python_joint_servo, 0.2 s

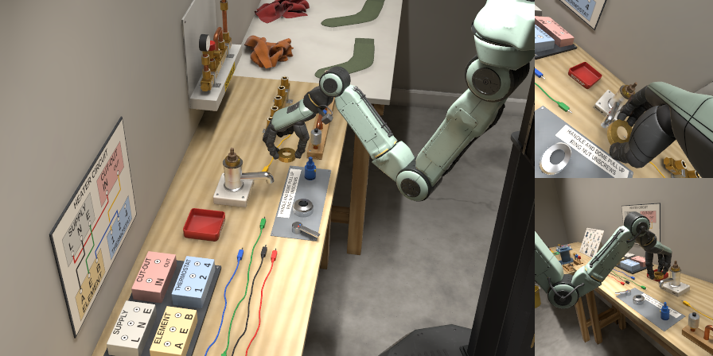R joints 47 16 117 18 -98 -21, 500 -329 157, 1 0 -100, 95 -30 1, 42, tips 20 25 149, 31 85 150, 7 87 149, -13 52 68. Torso joints 696. Base. Camera 866 1448 1471, -14 -78 -61, -98 18 -1
arm.servo_j([0.813, 0.286, 2.035, 0.308, -1.719, -0.367])
arm.gripper.move(0.042)
arm.move_thumb(0.020, 0.025, 0.149)
arm.move_index(0.031, 0.085, 0.150)
arm.move_middle(0.007, 0.087, 0.149)
arm.move_ring(-0.013, 0.052, 0.068)
torso.move(0.696)
base.move(0.000, 0.000, 0.000)

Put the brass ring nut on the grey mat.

arm.servo_j([0.849, 0.172, 2.091, 0.294, -1.669, -0.376])
arm.gripper.move(0.027)
arm.move_thumb(0.023, 0.064, 0.135)
arm.move_index(0.028, 0.064, 0.144)
arm.move_middle(0.007, 0.067, 0.142)
